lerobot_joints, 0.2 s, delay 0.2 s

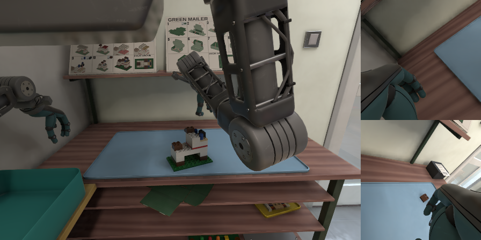R joints -8 16 -9 123 -19 -96 60, 429 -313 170, 0 0 -100, 63 -78 0, 28, tips 16 18 107, 16 77 107, 6 43 74, -10 40 66. L joints -24 6 1 129 6 -67 0, 386 247 127, 0 0 -100, -100 5 0, 43, tips 15 -18 124, 24 -76 125, 7 -76 125, -10 -40 66. Torso joints 479. Base. Camera -257 -168 399, 94 -5 -34, -7 -100 -3
{"right_j1.pos": -7.5, "right_j2.pos": 16.1, "right_j3.pos": -8.9, "right_j4.pos": 123.5, "right_j5.pos": -18.5, "right_j6.pos": -96.1, "right_j7.pos": 60.0, "right_grip.pos": 29, "right_thumb_x.pos": 15.6, "right_thumb_y.pos": 17.6, "right_thumb_z.pos": 106.7, "right_index_x.pos": 16.4, "right_index_y.pos": 77.0, "right_index_z.pos": 107.2, "right_middle_x.pos": 5.9, "right_middle_y.pos": 43.3, "right_middle_z.pos": 73.5, "right_ring_x.pos": -9.8, "right_ring_y.pos": 40.2, "right_ring_z.pos": 65.8, "left_j1.pos": -24.4, "left_j2.pos": 5.8, "left_j3.pos": 1.0, "left_j4.pos": 128.7, "left_j5.pos": 5.9, "left_j6.pos": -67.4, "left_j7.pos": 0.2, "left_grip.pos": 45, "left_thumb_x.pos": 15.1, "left_thumb_y.pos": -17.9, "left_thumb_z.pos": 124.2, "left_index_x.pos": 23.6, "left_index_y.pos": -75.8, "left_index_z.pos": 125.5, "left_middle_x.pos": 6.5, "left_middle_y.pos": -76.2, "left_middle_z.pos": 125.2, "left_ring_x.pos": -9.9, "left_ring_y.pos": -40.5, "left_ring_z.pos": 65.7, "t1.pos": 479.2, "forward.pos": 0.0, "left.pos": 0.0, "turn_left.pos": 0.0}

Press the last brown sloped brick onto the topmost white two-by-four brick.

{"right_j1.pos": -8.5, "right_j2.pos": 29.2, "right_j3.pos": 1.1, "right_j4.pos": 113.1, "right_j5.pos": 6.9, "right_j6.pos": -73.1, "right_j7.pos": 39.9, "right_grip.pos": 29, "right_thumb_x.pos": 15.9, "right_thumb_y.pos": 17.3, "right_thumb_z.pos": 106.8, "right_index_x.pos": 15.6, "right_index_y.pos": 76.8, "right_index_z.pos": 107.6, "right_middle_x.pos": 5.7, "right_middle_y.pos": 43.4, "right_middle_z.pos": 74.3, "right_ring_x.pos": -9.9, "right_ring_y.pos": 40.6, "right_ring_z.pos": 65.4, "left_j1.pos": -24.3, "left_j2.pos": 5.8, "left_j3.pos": 1.0, "left_j4.pos": 128.7, "left_j5.pos": 5.8, "left_j6.pos": -67.4, "left_j7.pos": 0.2, "left_grip.pos": 45, "left_thumb_x.pos": 15.0, "left_thumb_y.pos": -18.1, "left_thumb_z.pos": 124.2, "left_index_x.pos": 22.8, "left_index_y.pos": -75.9, "left_index_z.pos": 125.4, "left_middle_x.pos": 6.5, "left_middle_y.pos": -76.2, "left_middle_z.pos": 125.3, "left_ring_x.pos": -9.9, "left_ring_y.pos": -40.4, "left_ring_z.pos": 65.8, "t1.pos": 479.1, "forward.pos": -0.1, "left.pos": 0.0, "turn_left.pos": 0.0}
